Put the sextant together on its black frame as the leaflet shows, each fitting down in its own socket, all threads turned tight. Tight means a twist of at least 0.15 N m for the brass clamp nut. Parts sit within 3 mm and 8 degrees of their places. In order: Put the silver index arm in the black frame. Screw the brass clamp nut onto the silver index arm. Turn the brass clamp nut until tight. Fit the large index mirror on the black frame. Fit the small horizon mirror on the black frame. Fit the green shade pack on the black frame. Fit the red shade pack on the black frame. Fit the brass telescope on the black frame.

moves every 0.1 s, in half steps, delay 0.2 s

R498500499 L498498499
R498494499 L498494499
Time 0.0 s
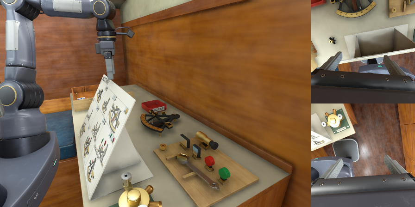C520 R457519277500600500518500402110e379467276 L454534421500600500518500402110e377466431

R498480499e500482500 L498480499e500482500
R497462501e500464500 L498462499e500464500
R497452501e500454500 L497452501e498454499
R498454499e500456500 L497454501e500456500
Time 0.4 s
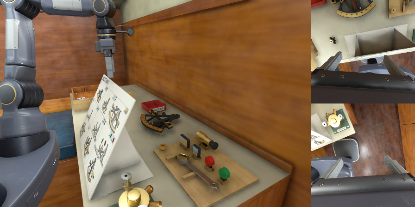C520 R457515277500600500518500402110e379463276 L454529421500600500518500402110e377463431

R498460499e500456500 L498460499e500456500
R498476499e498468499 L498476499e500470500
hold
hold
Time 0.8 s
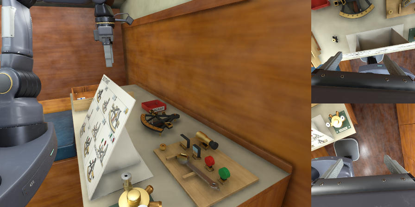C520 R457507277500600500518500402110e379455276 L454522421500600500518500402110e377454431

hold
hold
hold
B502496500
B506486500
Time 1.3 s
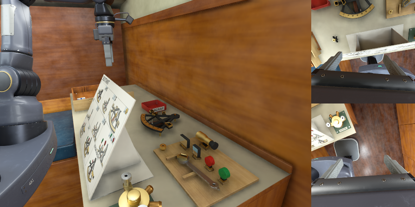C520 R457507277500600500518500402110e379455276 L454522421500600500518500402110e377454431

B512472501
B518459501
B522450501
B525445500
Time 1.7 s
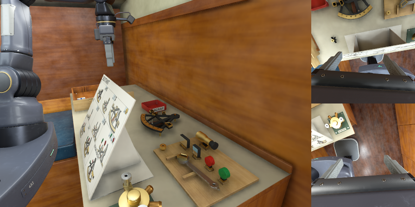C520 R460506274500600500518500402110e382455271 L456522417500600500518500402110e380454426

B524445501
B522449501
B518459501
B513471500
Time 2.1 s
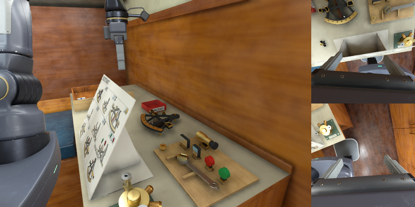C520 R476507250500600500518500402110e399455247 L473522394500600500518500402110e396454401

B507484500
hold
hold
hold
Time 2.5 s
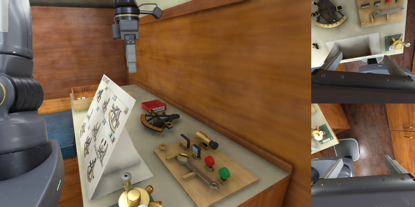C520 R483507240500600500518500402110e404455239 L479522384500600500518500402110e401454394

hold
hold
hold
hold
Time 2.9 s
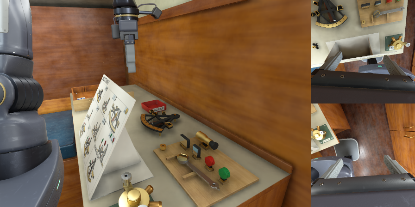C520 R482507241500600500518500402110e404455239 L478522385500600500518500402110e401454394

L498500499500498500460
L505510497500490500460
L515524492499480502460
L532548485499462502500
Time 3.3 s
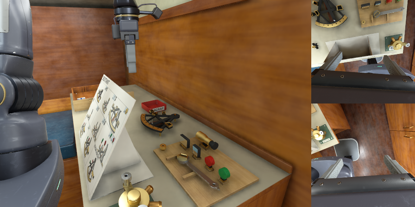C520 R482507241500600500518500402110e405455239 L479522384500600500521500402110e402454394

L547566479499444502500
L557588472499428504460
L567598467496418505460
L572608464497412503460
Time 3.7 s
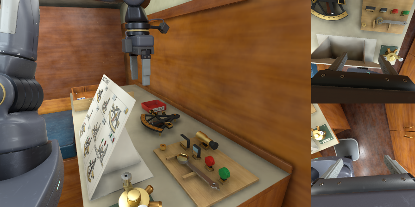C520 R482507241500600500518500402110e404455239 L488536380497600499555501417070e416455392

L572606466497412503460
L572606466496412501466
L571604468494414500500
L567600469494420498500
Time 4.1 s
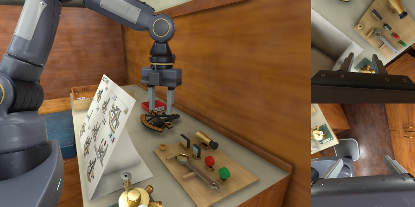C520 R483507241500600500518500402110e404455239 L502556374495600495591502459042e433460388

L559594473496428499500
L552580477496438499500
L546572481497446497500
L534556486497460497500
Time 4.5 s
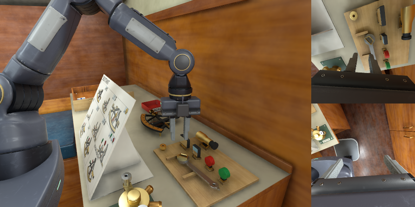C520 R483507241500600500518500402110e404455239 L517579367500599490598502519029e455473379

L525546489499470497500
L514530494499482497500
L508522496498490499500
L503510499
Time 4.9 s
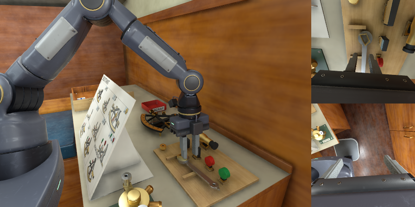C520 R483507241500600500518500402110e404455239 L523589364503599489591502540029e461478376

hold
L498498499501500498500
hold
hold
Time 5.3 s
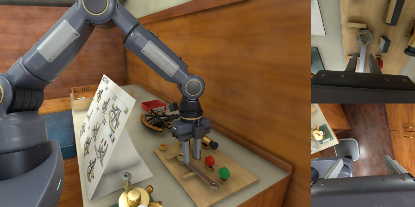C520 R483507241500600500518500402110e404455239 L524591364503599489590502543029e463480375

hold
hold
L497496501
L497496503
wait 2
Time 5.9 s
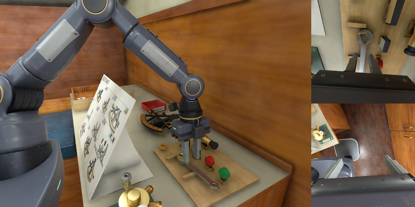C520 R483507241500600500518500402110e404455239 L523591364504599489590501543029e463480375

hold
L499510497
L499522497
L499528497
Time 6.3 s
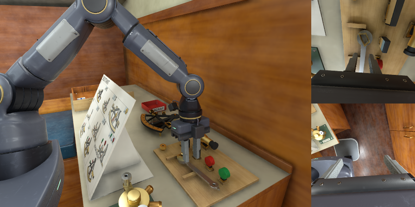C520 R483507241500600500518500402110e404455239 L523591364504599489590501543029e463480375

L499524497
L499518497
L498512499
hold
